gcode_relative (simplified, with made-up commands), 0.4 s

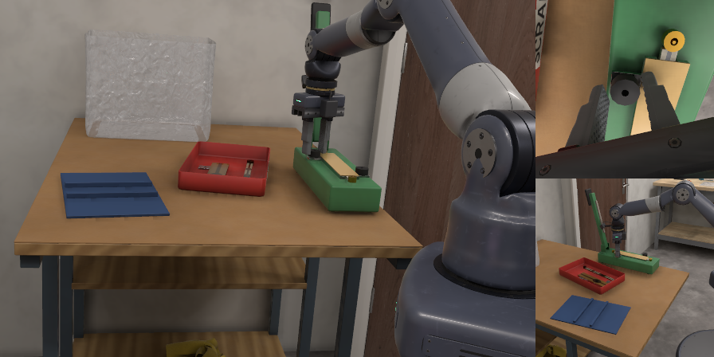R 458 -483 83, 0 0 -100, -59 -81 0, 34. Base. Camera 93 932 402, 30 -92 -26, -94 -33 8

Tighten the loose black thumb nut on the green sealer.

G91 G1 X0.0 Y0.0 Z0.0 A0.1 B0.0 C47.0 S34.0
